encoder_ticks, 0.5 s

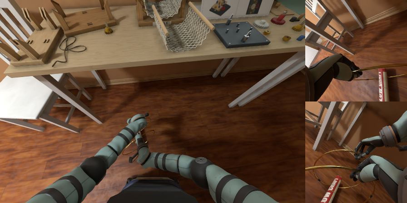R joints 57 1 -87 48 -23 -55 135, 467 107 293, 21 23 -95, 95 18 25, 0, tips 11 48 99, 17 35 102, 3 38 104. L joints 51 4 -25 52 10 -91 133, 559 135 305, -7 -12 -99, -43 -89 14, 0, tips 10 -42 102, 18 -40 104, 3 -44 106. Torso joints 26. Base. Head 0 32. Camera 325 1 1064, 49 0 -87, 0 -100 0
2691,2059,1063,2596,1791,1426,3586,0,11,48,99,17,35,102,3,38,104,2629,2097,1759,2637,2159,1010,3557,0,10,-42,102,18,-40,104,3,-44,106,26,0,0,2048,2048,2413

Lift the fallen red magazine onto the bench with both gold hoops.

2690,2069,1071,2626,1805,1411,3568,0,16,60,92,16,25,97,4,31,100,2617,2099,1767,2669,2162,987,3553,0,9,-52,98,17,-35,102,4,-37,103,26,0,0,2048,2049,2414
